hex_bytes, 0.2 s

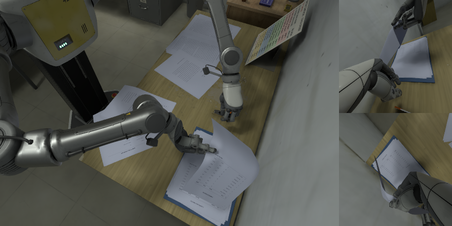R 124 567 215, 95 4 -29, -4 100 1, 0, tips 17 42 135, 19 57 136, 7 49 67, -11 46 60. L 220 675 407, 1 100 -5, -18 5 98, 9, tips 16 -38 135, 26 -63 135, 7 -63 135, -11 -44 71. Base. Camera 761, 0 85 53, 100 0 0

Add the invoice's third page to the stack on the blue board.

7E8A197AD7D8802803FF8800800800800800800800800800800800800800800800800800800E97800800800800800800800800800800800800800800800
